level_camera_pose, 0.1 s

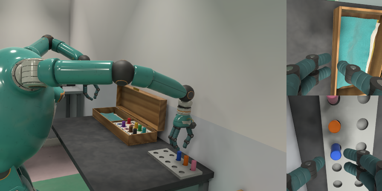R 191 428 1082, 0 100 2, -88 1 -48, 28, tips 0 -23 145, 12 22 147, -12 22 147. L -299 350 1617, 22 97 12, 85 -25 46, 8, tips 0 13 145, 12 -13 147, -12 -12 147. Base. Camera 508, 1 19 98, 100 -6 0
R548607520500600502412501452028t500500500i500500500m500500500 L425588654522597512585475546008t500500500i500500500m500500500 B500500500

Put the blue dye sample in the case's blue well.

R548608521 L425588654522597512585475546009
